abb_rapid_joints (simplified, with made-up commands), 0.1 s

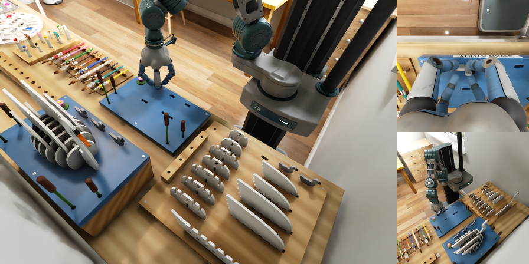R joints 92 -54 16 115 2 48 -84, 325 -386 913, 0 -2 -100, 71 70 -2, 31, tips 0 -25 158, 25 0 158, 0 25 157, -24 0 158. Torso joints 583. Base. Camera 802 109 1491, -52 -31 -80, -59 81 7
MoveAbsJ [92.3,-54.5,16.2,115.1,1.5,48.1,-83.7], v10, fine, tool0;
g_MoveTo 30.7;
Set_thumb [0.0,-24.8,157.6];
Set_index [25.2,0.0,157.6];
Set_middle [0.0,24.8,157.2];
Set_ring [-24.3,0.0,157.6];
Set_torso [582.7];
Set_base [0.0,0.0,0.0];

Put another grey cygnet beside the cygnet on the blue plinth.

MoveAbsJ [91.7,-54.7,12.7,114.9,1.7,51.9,-83.1], v150, fine, tool0;
g_MoveTo 30.9;
Set_thumb [0.0,-24.7,157.7];
Set_index [25.9,0.0,157.2];
Set_middle [0.0,25.2,157.2];
Set_ring [-24.2,0.0,157.6];
